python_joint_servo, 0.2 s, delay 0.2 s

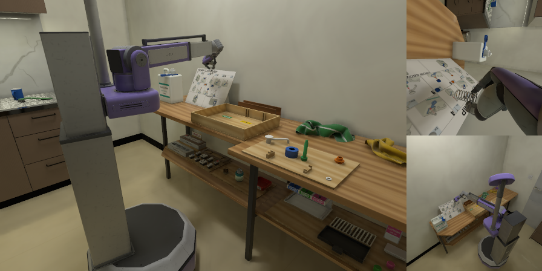R joints -23 93 181 51 -66 -133, 712 422 1070, 62 42 -66, -60 80 -5, 2, tips 15 30 122, 16 63 122, 7 32 70, -8 29 64, -17 31 56. Torso joints 686. Base. Camera -176 -1100 1254, 44 82 -37, 88 -48 -2
arm.servo_j([-0.393, 1.622, 0.181, 0.884, -1.147, -2.326])
arm.gripper.move(0.002)
arm.move_thumb(0.015, 0.030, 0.122)
arm.move_index(0.016, 0.063, 0.122)
arm.move_middle(0.007, 0.032, 0.070)
arm.move_ring(-0.008, 0.029, 0.064)
arm.move_little(-0.017, 0.031, 0.056)
torso.move(0.686)
base.move(0.000, 0.000, 0.000)

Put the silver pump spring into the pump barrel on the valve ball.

arm.servo_j([-0.562, 1.655, 0.208, 0.864, -1.131, -2.260])
arm.gripper.move(0.000)
arm.move_thumb(0.017, 0.046, 0.117)
arm.move_index(0.018, 0.049, 0.119)
arm.move_ring(-0.008, 0.029, 0.063)
arm.move_little(-0.016, 0.031, 0.057)
